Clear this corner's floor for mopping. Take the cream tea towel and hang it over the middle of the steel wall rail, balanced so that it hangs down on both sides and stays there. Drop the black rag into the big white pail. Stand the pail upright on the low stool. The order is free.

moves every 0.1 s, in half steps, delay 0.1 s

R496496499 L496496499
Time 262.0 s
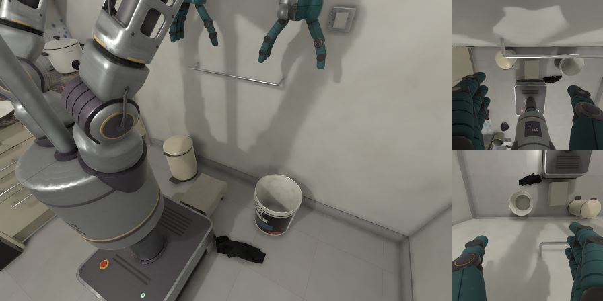C543 R564577477499600500412500547202t500381732i537616735m500616735r463616735e496469390 L456574550500600501588501453202t500620732i537383734m500383734r463383734e377467472

R496500499 L496502499
R496512499e506524508 L496514499e506524506
R496530499e504542508 L496530499e506542506
R498546499e506554508 L496546499e506554506
R498552499e506552508 L498552499e508552507
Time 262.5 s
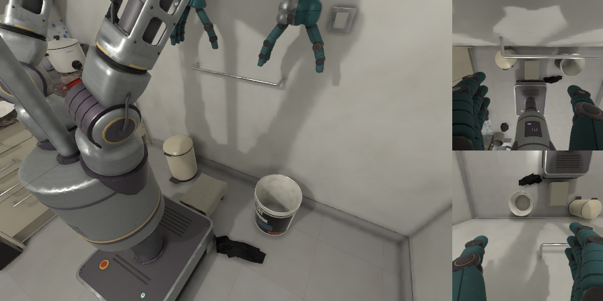C543 R564583476499600500412500547202t500381732i537616735m500616735r463616735e496472390 L456579549499600501588501453202t500620732i537383734m500383734r463383734e377470472

R496546499e506548508 L498546499e508550507
R496538499e504546508 L496540499e507548504
R496534499e504546508 L496536499e507546504
R496534499e504546508 L496534499e505546504
R496536499e504548508 L496536499e506548506
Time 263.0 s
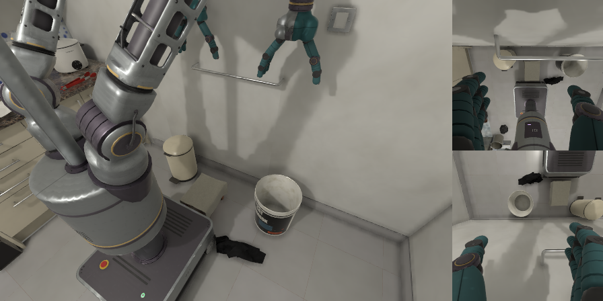C543 R564595477499600500412500547202t500381732i537616735m500616735r463616735e496484390 L456591550500600501588501453202t500620732i537383734m500383734r463383734e377482472

R498534499e504548508 L496536499e505548504
R496528499e502548507 L496530499e505548504
R496514499e503534505 L496514499e505536504
R496500499
R498492499 L498494499
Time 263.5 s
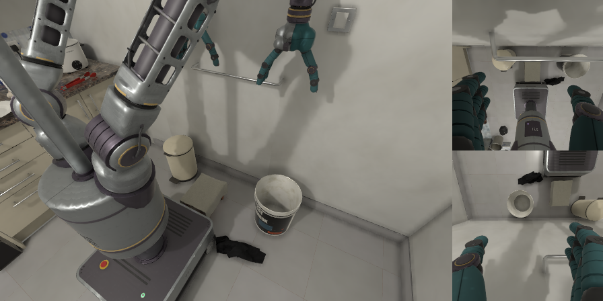C543 R564603477499600500412500547202t500381732i537616735m500616735r463616735e496494390 L456599550499600500588501453202t500620732i537383734m500383734r463383734e377492472

hold
hold
R492516491500504500500t500501500i500499500m500499500r500499500 L495512488t500499500i500501500m500501500r500501500
R485532481500510500500t500506500i500494500m500494500r500494500 L491522474t500493500i500507500m500507500r500507500
R479550468500516500500t500512500i500488500m500488500r500488500 L487536460t500488500i500512500m500512500r500512500
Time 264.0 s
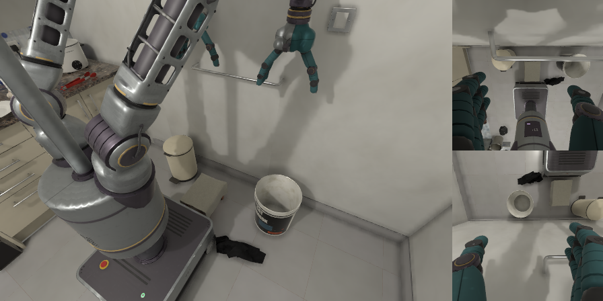C543 R564604476499600500413499549202t500382732i537615735m500615735r463615735e496493390 L456601548499600500588501453202t500619732i537384735m500384735r463384735e376492472

R474560462501518498500t500511500i500489500m500489500r500489500 L485544453t500489500i500511500m500511500r500511500
R468576454501522498500t500509499i500489499m500489499r500489499 L483558446t500491500i500511500m500511500r500511500
R463586451502526501500t500507499i500489499m500489499r500489499 L485566443t500493500i500511500m500511500r500511500
R465592447502526501500t500506500i500489500m500489500r500489500 L485574443t500494500i500511500m500511500r500511500
R465592447500526500500t500506500i500488500m500488500r500488500 L485578443t500494500i500511500m500511500r500511500
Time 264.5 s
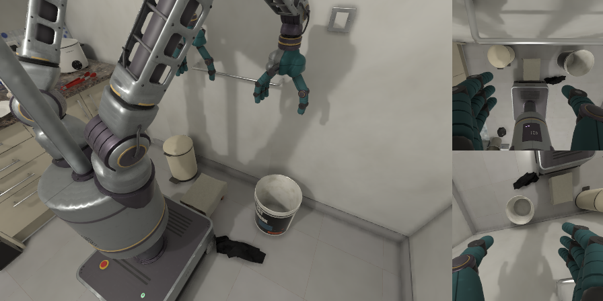C543 R557624465500600500425500566170t500397732i537596734m500596734r463596734e494491385 L453616535500600501588501453171t500603733i537404735m500404735r463404735e373488467

R462594448500526500500t500508500i500487500m500487500r500487500 L488584446t500493500i500511500m500511500r500511500
R462592448499526502500t500509500i500488500m500488500r500488500 L489586450t500492500i500511500m500511500r500511500
R463592446501526503500t500509499i500488500m500488500r500488500 L489590455t500491499i500511500m500511500r500511500
R463592446502526501500t500509499i500488500m500488500r500488500 L490590459t500491499i500511500m500511500r500511500
R463594446500526500500t500510500i500488500m500488500r500488500 L493592464t500490499i500512500m500512500r500512500
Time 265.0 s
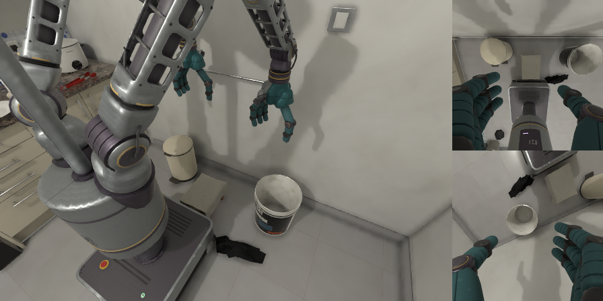C543 R548650451500600500444500583140t500409732i537577734m500577734r463577734e495491383 L451639522499600501588501453143t500592732i537421735m500421735r463421735e376488466

R462592448500526500500t500511500i500488500m500488500r500488500 L493594468t500490500i500512500m500512500r500512500
R464592449500528500500t500512500i500488500m500488500r500488500 L495596471t500489500i500512500m500512500r500512500
R465592447500528500500t500512500i500488500m500488500r500488500 L496594473t500489500i500512500m500512500r500512500e540538527
R463592446500526500500t500512500i500495500m500495500r500495500 L495594475t500489500i500512500m500512500r500512500
R463592446500526500500t500511500i500495500m500495500r500495500 L495596475t500489500i500512500m500512500r500512500
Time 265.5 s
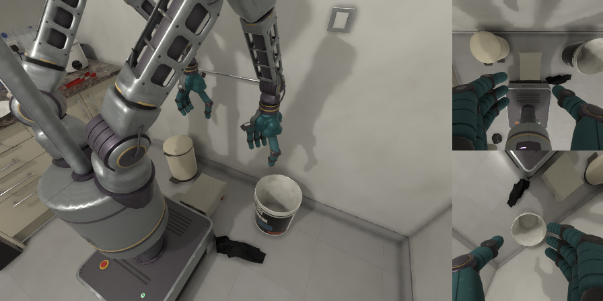C543 R539676437500600500467500594106t500425732i537559734m500559734r463559734e499495388 L450665515499600500588501453109t500577732i537439735m500439735r463439735e386495470

R465592447500526500500t500512500 L496596473t500489500i500512500m500512500r500512500
R465594447500526500500t500512500 L497596476t500488500i500512500m500512500r500512500
R462594448500526500500t500503500i500498500m500498500r500498500 L497596476t500488500i500512500m500512500r500512500
R462594448501526498500t500510498i500493499m500493499r500493499 L497596476t500488500i500506500m500506500r500506500
R466594449501526498500t500504500i500499500m500499500r500499500 L497596476t500488500i500506500m500506500r500506500
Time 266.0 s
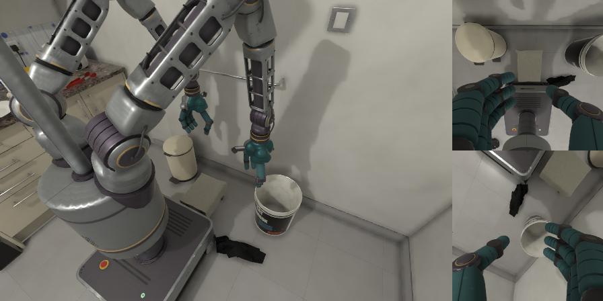C543 R530702424499600500492500600089t500438732i537555734m500555734r463555734e507507399 L450692508499600500588501453074t500560732i537458735m500458735r463458735e400508475

R466594449500524500500t500507500i500498500m500498500r500498500 L495596475t500488500
R467598454500522500500t500500501i500503501m500503501r500503501 L497596476t500488500e546572521
R470600457500522500500 L497596476t500498500e543576522
R473600460498520499500t500498500 L498596479t500494498i500504499m500504499r500504499e545578516
R474600462500518500500 L498596479t500497500i500501500m500501500r500501500e546582513
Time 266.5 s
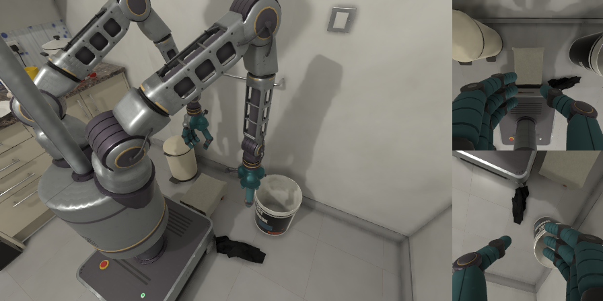C543 R522729412500600500514500599083t500443732i537554735m500554735r463554735e517528410 L449718502499600500588501453057t500547732i537462735m500462735r463462735e413525480

R476604465501516498500 L496596480t500495500e545584510
R477606467501514498500 L496596480e544588508
R479606472501512498500 L497596482t500497499i500501499m500501499r500501499e540590506
R481606473501510498500 L497598482t500498500i500499500m500499500r500499500e537594503
R484606478501508498500 L495598482e533596502
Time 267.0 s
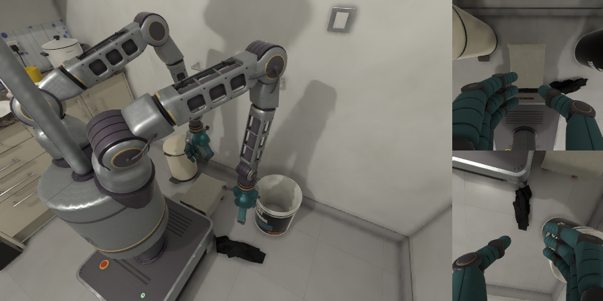C543 R517758403500600500528501596084t500442732i537554735m500554735r463554735e527557417 L449745497499600500588501452049t500542731i537464734m500464734r463464734e424547482

R485608481500508500500 L497598484e530594499
R488608484 L499596485e525598500
R490610486503504499500 L499598485e522600497
R492610491 L496598486e519602493
R494610492 L498596487e516600490
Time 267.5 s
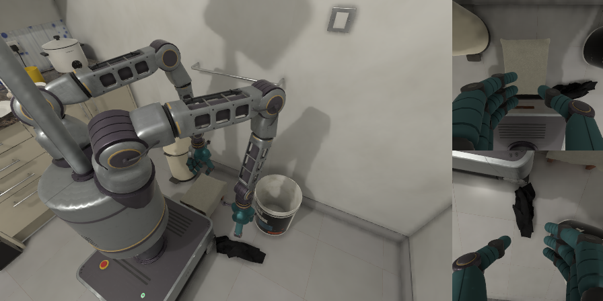C543 R514788399499600499533501594084t500442732i537554735m500554735r463554735e531589416 L449772493499600499588501452050t500541732i537463735m500463735r463463735e431572483

R495606494 L497590489e509592490
R495598494 L497582489e505588491
R495586494 L497572491e504580489
R497570495 L498558493e505566485
R497550495 L499542496e501550490
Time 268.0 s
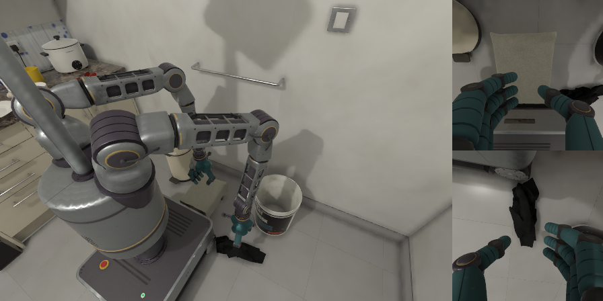C543 R513815397499600500533501594084t500442732i537554735m500555735r463555735e528617412 L448795490499600499588501452050t500541732i537463735m500463735r463463735e433596481

R499534497 L499530497e501538492
R500514500 L501514498e499520496
R500502500 L499502497501500498500e501510496
L500496500
hold
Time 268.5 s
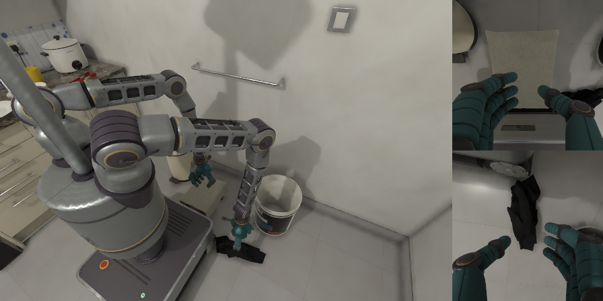C543 R513822397500600500533500594084t500442732i537555735m500555735r463555735e526625411 L449800489500600500588500452050t500541732i537463735m500463735r463463735e433603479

hold
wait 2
R498494499 L498494499
L498492499
hold
hold
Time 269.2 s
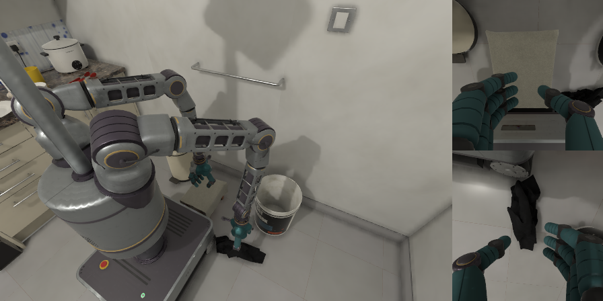C543 R513822397500600500533500594084t500442732i537555735m500555735r463555735e526625411 L448800489500600500588500452050t500541732i537463735m500463735r463463735e433603479

hold
R498514499 L500510500
R496534499 L499526502
R495558496 L497540501
R495572496 L500544500
R493584496 L502546501
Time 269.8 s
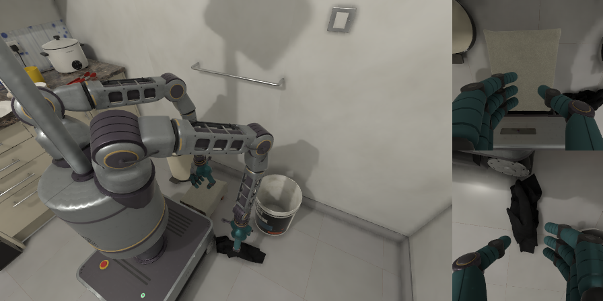C543 R512829396499600500533500594084t500442732i537555735m500555735r463555735e524632409 L448805489499600500588500452050t500541732i537463735m500463735r463463735e432608479

R493590496 L502546501
R494584498 L501542503
R496572499 L502534501
R498560499 L500528500
R498552499501500496500 L498522499
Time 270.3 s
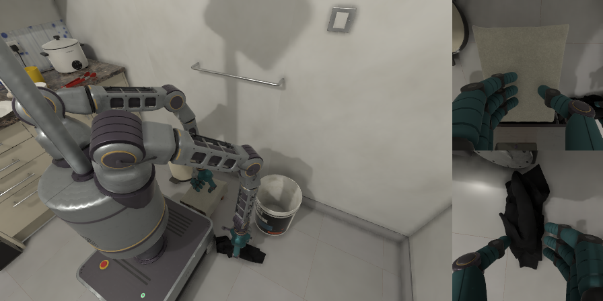C543 R511852396498600499533501594084t500442732i537555735m500555735r463555735e515654401 L449817490499600500588500452050t500541732i537463735m500463735r463463735e429621478

R498542499 L497518501
R500530500 L499514502
R500514500 L498508499
R501502498
hold
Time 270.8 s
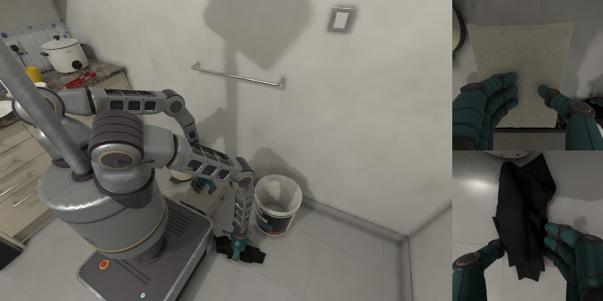C543 R511863396499600500533501594084t500442732i537555735m500555735r463555735e508664396 L449821490500600500588500452050t500540731i537463734m500463734r463463734e428625477

hold
Lt500500501
Li500499501
hold
Ri500499500m500499500r500499500
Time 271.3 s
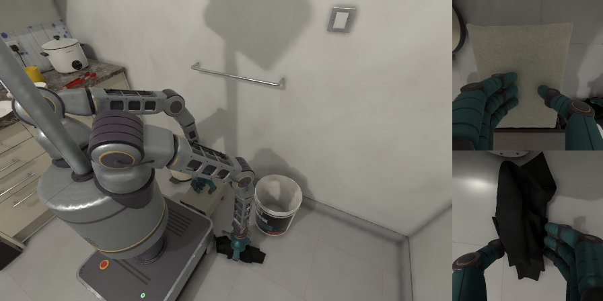C543 R511863396500600500533500594084t500442732i537555735m500555735r463555735e508664397 L449821490500600500588500452049t500540732i537463734m500463734r463463734e428625477

R500498500t500505501i500494500m500494500r500494500 L498508499t500495500i500505500m500504500r500504500
R500500500 L498510499
Rt500505500i500494500m500494500r500494500 Lt500495500m500504500r500505500
R498498499t500506500i500494500m500494500r500494500 Lt500495500i500504500m500504500r500504500
Rt500506500i500494500m500494500r500494500 Lt500501500i500504500m500504500r500504500
Rt500506500i500494500m500494500r500494500 L497510497i500504500m500504500r500504500
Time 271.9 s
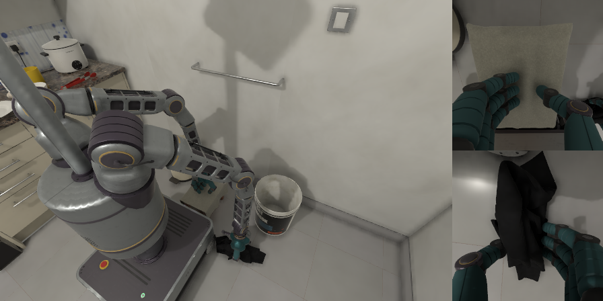C543 R511864396500600500533500594072t500447732i537548735m500547735r463548735e507665396 L449822490501600500588500452040t500536732i537467734m500467734r463467734e428626477

Rt500506500i500494500m500494500r500494500 Li500504501m500504501r500504501
Rt500506500i500494500m500494500r500494500 Lm500503501
Rt500506500i500494500m500494500r500494500 Li500504501m500504501r500504501
Rt500506500i500494500m500494500r500494500 Li500504500m500504500r500505500
Rt500506500i500494500m500494500r500494500 Li500505500m500505500r500505500
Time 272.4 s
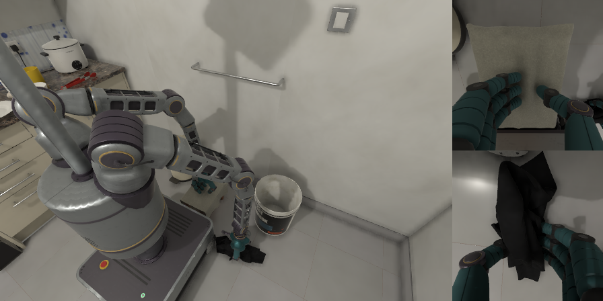C543 R511864396500600500533500594054t500456732i537538735m500538735r463538735e507665396 L449822490500600500588500452036t500537731i537473734m500473734r463473734e428626477

Rt500506500i500494500m500494500r500494500 Li500505500m500505500r500505500
Rt500506500i500494500m500494500r500494500
Rt500506500i500494500m500494500r500494500 Li500504501m500504501r500504501
Rt500506500i500494500m500494500r500494500 Li500504501m500504501r500504501
Rt500506499i500494499m500494499r500493499 Li500504501m500504501r500504501
